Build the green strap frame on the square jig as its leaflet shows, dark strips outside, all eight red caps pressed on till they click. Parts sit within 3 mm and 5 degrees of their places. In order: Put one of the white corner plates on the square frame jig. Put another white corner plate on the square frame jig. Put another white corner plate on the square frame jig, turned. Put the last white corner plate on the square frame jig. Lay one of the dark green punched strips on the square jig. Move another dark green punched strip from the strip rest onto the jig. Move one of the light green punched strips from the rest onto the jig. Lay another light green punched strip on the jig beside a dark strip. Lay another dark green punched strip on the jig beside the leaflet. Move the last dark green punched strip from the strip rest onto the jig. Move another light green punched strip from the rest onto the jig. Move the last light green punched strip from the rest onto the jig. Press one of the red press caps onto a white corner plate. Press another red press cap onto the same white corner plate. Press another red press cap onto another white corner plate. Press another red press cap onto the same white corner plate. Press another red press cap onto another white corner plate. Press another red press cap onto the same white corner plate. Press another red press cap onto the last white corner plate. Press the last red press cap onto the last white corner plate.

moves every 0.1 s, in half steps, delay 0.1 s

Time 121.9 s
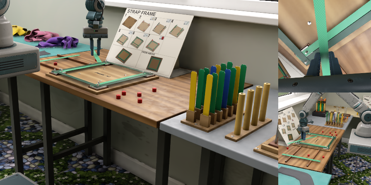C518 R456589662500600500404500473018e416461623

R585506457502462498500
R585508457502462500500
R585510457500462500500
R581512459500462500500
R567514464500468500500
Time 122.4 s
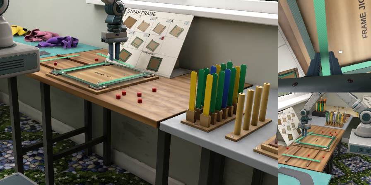C518 R479591650500600500420500440018e433466613

R552512472500476498500
R529508486500486498500
hold
hold
hold
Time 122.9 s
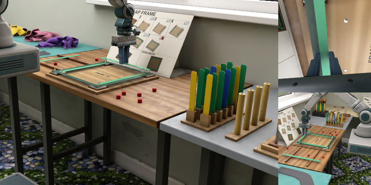C518 R488593646501600500430501429018e441470608

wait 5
R498508502
R498518502
R500520500
R500514498
R500510500
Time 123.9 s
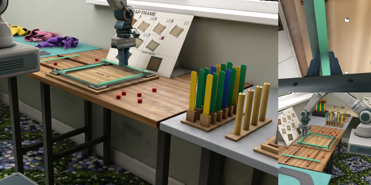C518 R488596646501600500430500429018e441472609

R500510500500500500510
R500508500500500500509
hold
hold
hold
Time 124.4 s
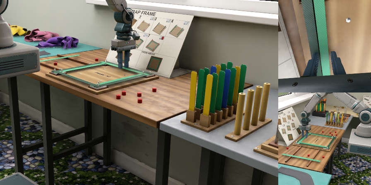C518 R488598646501600500430501429027e442473609

hold
R498472502
R494446504500504500500
R475434512500518500500
R454440522500532502503
R434452532500538502500e440456523
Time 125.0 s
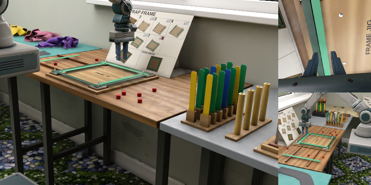C518 R484587648501600500423501436028e438467608

R427466534500538500500
R423476539500538500500
R423482539498538500500
R421484539498538502500
R419486539500538502500
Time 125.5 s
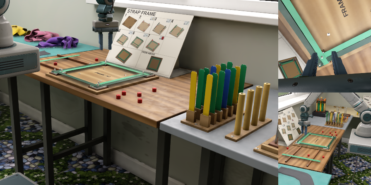C518 R464579658501600500406501467030e422458615

R421488539500538500500
R421490537500538500500
R421492541500538500500
R421494539500540500500
R421494539500538500500
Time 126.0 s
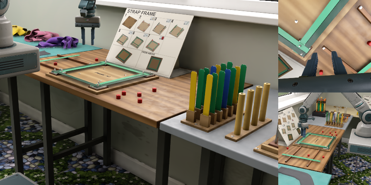C518 R443577669500600500400500502030e406454621

R419494539500538500500
R421496539500538500500
R419496539500538502500
R421496539500538502500e435506519
R421498539500538500500e433510520
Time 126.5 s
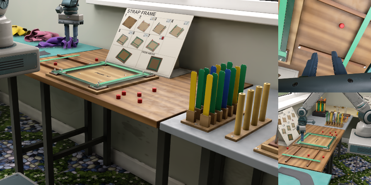C518 R421575679500600500407500538030e390453627

R419500541500538500500
R423498539500538500500
R433498534500534500500
R444500527500526500500
R469500515500514500500
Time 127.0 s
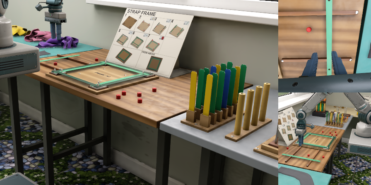C518 R401575690500600500425500566030e374456631

hold
hold
hold
R500524500
R500552500
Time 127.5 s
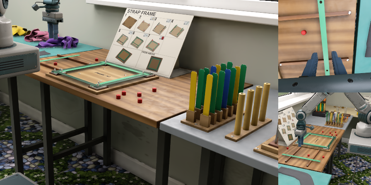C518 R399575691500600500428500569030e371457632

R500578500
R500586500
R500580500
R500566500
R500546500
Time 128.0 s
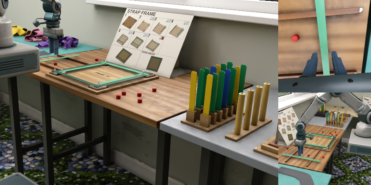C518 R399596691500600500428500569030e374468640

R500528500
hold
hold
R500500498500502500470
hold
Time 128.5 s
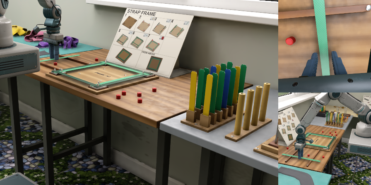C518 R399601691500600500428500569030e375472643

hold
hold
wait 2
R502474498500496500500
R505448492500492500500
R515440469500480500500
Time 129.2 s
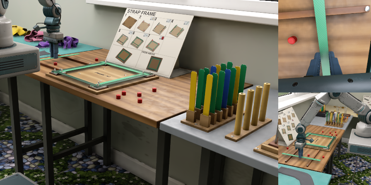C518 R399597691500600500427500568018e375471642

R528450446500468500500
R539466433500464500500
R540480424500462500500
R540492422498462500500
R542498420498462500500
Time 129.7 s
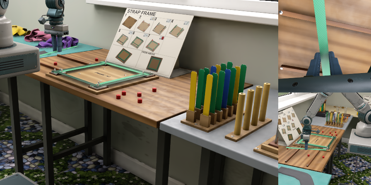C518 R407588674501600501410500543018e382457631

R542500420500462500500e548476468
R542500422500462500500e547478466
R542500422498462500500e549482464
R540502420498462500500e551484462
R542502420500462500500e551484460
